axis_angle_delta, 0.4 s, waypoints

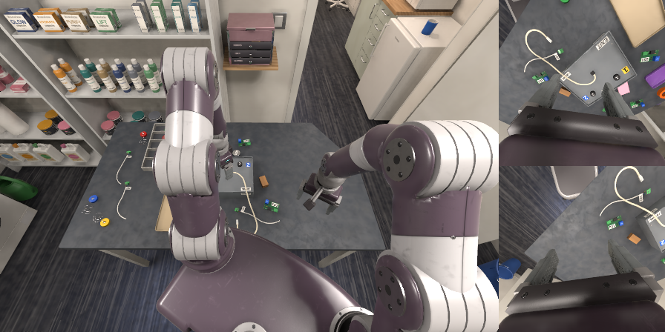R 365 0 286, 0 0 -100, 0 100 0, 94. L 339 360 247, 0 0 -100, 36 93 0, 80. Base. Camera 3 39 945, 48 28 -83, 51 -86 0

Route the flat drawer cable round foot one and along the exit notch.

right position: 2.6 -4.1 0.1; rotation: -0.94 -0.35 -0.01 0.2
left position: -1.9 -6.2 -2.2; rotation: 0.01 0.00 -1.00 34.8; gripper: 6.8
base: 0.0 0.0 0.0
